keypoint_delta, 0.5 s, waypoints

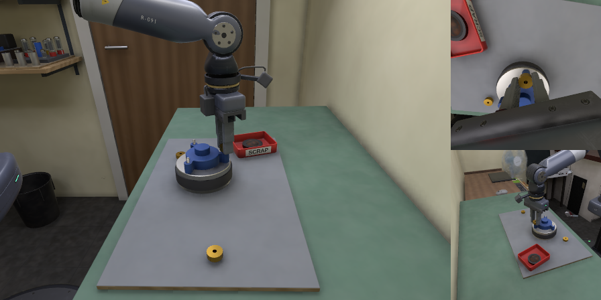R -7 270 544, 1 100 0, 38 0 -93, 23. Camera 365, -1 46 89, 100 3 0

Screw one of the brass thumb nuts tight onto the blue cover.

R500501499471500493532500511
